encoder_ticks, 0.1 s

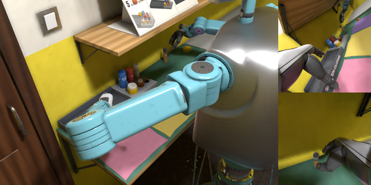R joints 31 53 -28 98 27 -54 89, 592 -372 119, 43 40 -81, 71 -71 2, 42, tips 15 18 125, 21 76 126, 4 75 125. L joints 98 75 -125 117 15 -3 61, 459 244 117, 27 -26 -93, -68 63 -37, 96, tips 15 12 123, 21 -106 124, 4 -106 125. Torso joints 337. Base. Camera -217 738 813, 57 -57 -60, -75 -66 -9
2398,2650,1728,3165,2360,1435,3059,42,15,18,125,21,76,126,4,75,125,3160,2896,628,3377,2220,2011,2738,96,15,12,123,21,-106,124,4,-106,125,337,0,0,2048

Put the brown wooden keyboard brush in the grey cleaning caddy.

2411,2632,1721,3110,2364,1471,3034,43,15,18,124,21,75,125,4,74,125,3160,2895,628,3376,2220,2011,2738,96,15,12,123,21,-106,124,4,-106,125,337,0,0,2048
